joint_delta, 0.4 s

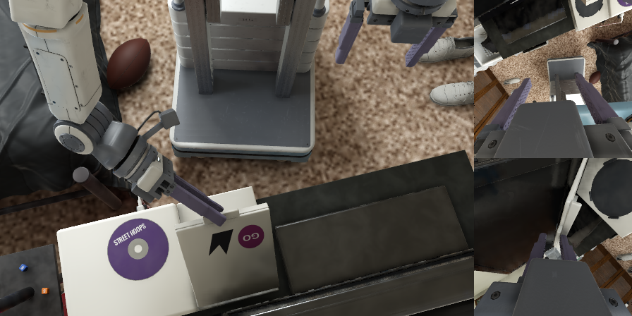R joints 7 44 115 98 57 -41, 766 -43 269, 40 79 -47, -58 -18 -80, 24. L joints -4 -3 108 0 75 4, 587 162 475, 0 0 -100, 0 -100 0, 80. Torso joints 939. Camera 899 -11 1025, -29 0 -96, -4 100 1

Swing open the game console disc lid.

R451521241253461953499
